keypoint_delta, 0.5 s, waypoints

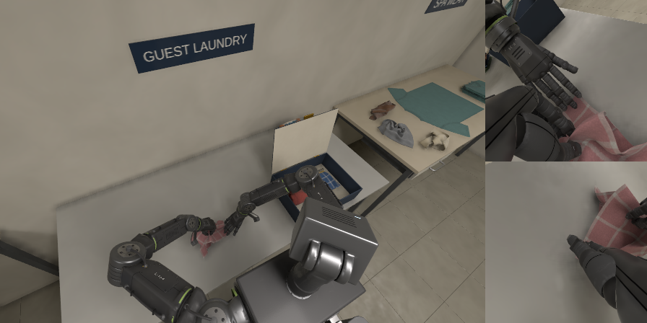R 44 1093 474, 30 94 15, -83 33 -44, 25, tips 47 87 63, 23 121 81, 4 128 86, -14 119 85, -33 103 71. L -112 1053 413, -6 100 -3, -88 -7 -46, 0, tips 13 -30 104, 18 -44 106, 4 -41 106, -10 -39 103, -23 -39 92. Base. Camera 1116, 4 77 64, 100 -5 0

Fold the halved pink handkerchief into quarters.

R530502515499499499507498503t500500500i500499501m500495506r500502497 L515525508508502503508500503t501488496i499507497m500503498r500500500l500500500 B500500500
